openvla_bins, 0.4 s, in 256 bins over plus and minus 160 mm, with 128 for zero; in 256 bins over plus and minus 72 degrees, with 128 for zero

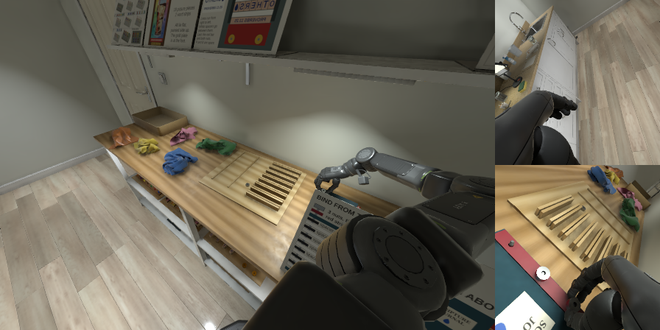R 346 114 747, 0 78 62, -91 -26 32, 14, tips 15 32 124, 24 60 125, 7 61 125, -9 40 62, -21 40 56. L -474 303 66, 0 78 62, 96 18 -22, 96, tips 15 12 123, 21 -106 124, 4 -106 125, -13 -107 122, -28 -104 102. Base. Head -43 39. Camera 622, 0 -78 -62

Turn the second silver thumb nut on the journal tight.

128 128 127 128 165 157 1 128 129 128 128 128 128 127 127 127 128 128 125 128 128 126 128 128 128 128 128 128 255 128 128 128 128 128 128 128 128 128 128 128 128 128 128 128 128 128 128 128 128
